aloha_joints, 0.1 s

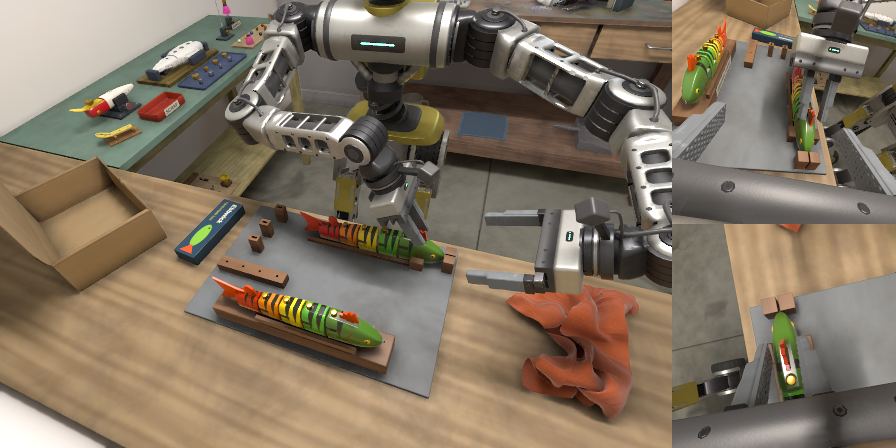R joints 75 0 -75 79 -101 72 -14, 434 172 83, 2 50 -86, 100 -3 0, 26. L joints 81 52 -81 52 -28 96 -95, 508 276 165, -12 -92 -38, -99 13 0, 110. Torso joints 395. Base. Camera 899 217 595, -63 -29 -72, -34 94 -7
[1.408, 0.915, -1.420, 0.916, -0.488, 1.676, -1.662, 1.00, 1.303, -0.003, -1.310, 1.373, -1.770, 1.249, -0.244, 0.23, 0.395, 0.000, 0.000, 0.000]

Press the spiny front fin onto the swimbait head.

[1.407, 0.914, -1.420, 0.915, -0.488, 1.676, -1.663, 1.00, 1.303, -0.003, -1.310, 1.373, -1.770, 1.249, -0.244, 0.24, 0.395, 0.000, 0.000, 0.000]
